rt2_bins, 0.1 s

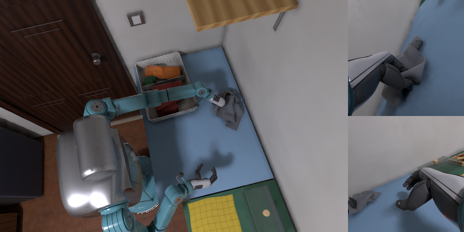R 498 -145 951, 55 67 -50, 77 -64 0, 44, tips 15 17 124, 21 77 125, 4 76 125. L 729 201 818, 22 6 -97, -74 67 -13, 4, tips 14 -31 125, 21 -50 126, 6 -50 126. Base. Camera 367 -256 2044, 5 37 -93, 95 -32 -7

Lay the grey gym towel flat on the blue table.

0 128 128 128 128 128 128 136 128 128 128 128 128 128 128 128 128 127 127 134 127 129 129 255 128 128 128 128 128 128 128 128 128 128 128 128
